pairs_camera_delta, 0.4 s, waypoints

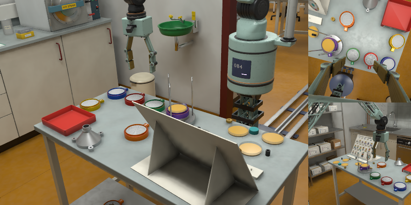R -61 -173 1596, 8 90 43, -82 -19 54, 116. Base. Camera 756, -6 -90 -44

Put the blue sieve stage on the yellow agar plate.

position x=-91 y=+28 z=+121 rotation rx=+0.4 ry=+2.9 rz=+2.3 grip=+6
